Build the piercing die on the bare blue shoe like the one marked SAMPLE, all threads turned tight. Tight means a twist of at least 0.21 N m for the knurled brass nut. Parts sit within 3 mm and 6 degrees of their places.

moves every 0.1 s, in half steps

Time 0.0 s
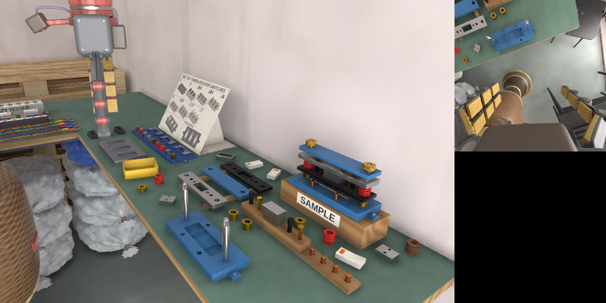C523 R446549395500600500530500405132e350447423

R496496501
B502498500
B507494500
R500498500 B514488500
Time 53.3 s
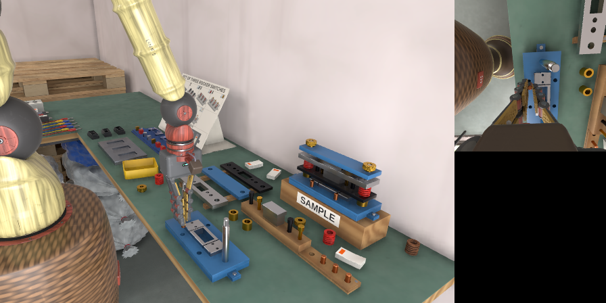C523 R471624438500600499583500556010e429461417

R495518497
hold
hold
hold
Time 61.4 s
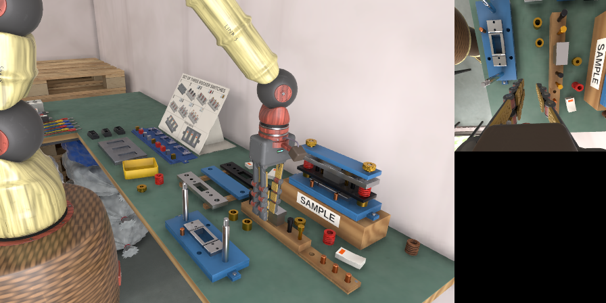C523 R526609424499600500583501556028e452466410

R610526470
R608532471
R602538472
R586546475
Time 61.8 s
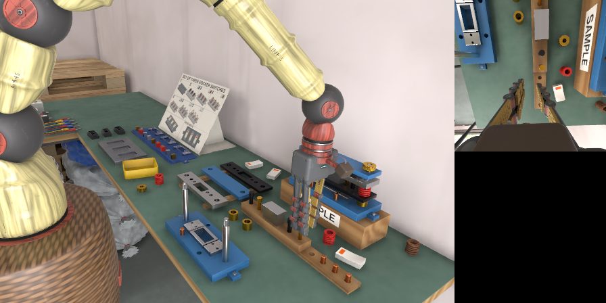C523 R548615418499600500583501556028e469478408

R565550481
R536548489
R515536496
R502518499
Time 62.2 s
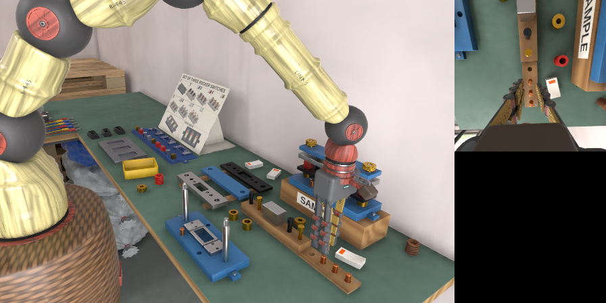C523 R558625415499600500583501556028e477487408

hold
hold
hold
hold
R498498501
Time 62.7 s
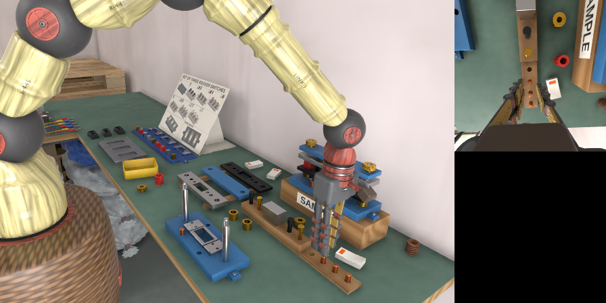C523 R558626415500600500583500556028e478487408

R497498503
hold
hold
hold
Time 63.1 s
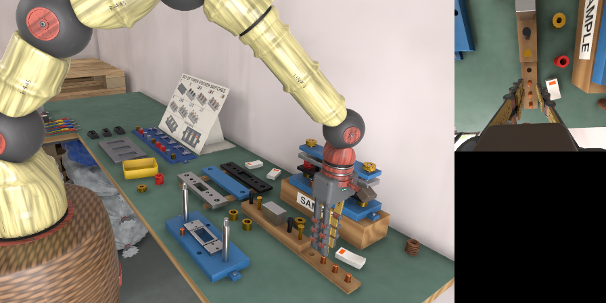C523 R557626416500600500583500556028e478487408

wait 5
R499512496
R501526496
R499534496
R499528498
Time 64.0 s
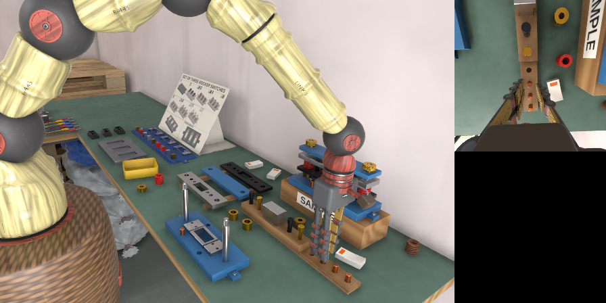C523 R558631415500600500583500556028e480490408

R496516499
hold
hold
R498496501499502498472
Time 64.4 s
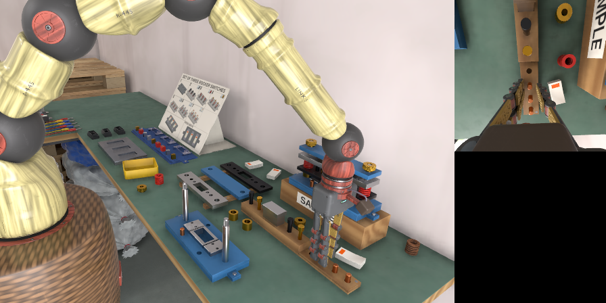C523 R558633415500600500583500556028e481492408

hold
R498496501500500500500
R498496499
hold
